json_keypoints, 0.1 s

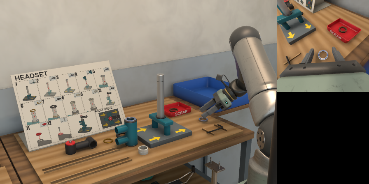R 602 -266 52, 46 64 -61, 81 -58 0, 62. Camera -395 664 581, 82 -49 -30, -52 -85 -3
{"arm": {"points": [547.1, -342.8, 126.1, 569.0, -241.9, 52.3, 636.0, -289.9, 52.5]}}

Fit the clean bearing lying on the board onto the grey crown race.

{"arm": {"points": [547.0, -343.8, 122.2, 568.1, -242.9, 48.3, 635.4, -290.4, 48.6]}}
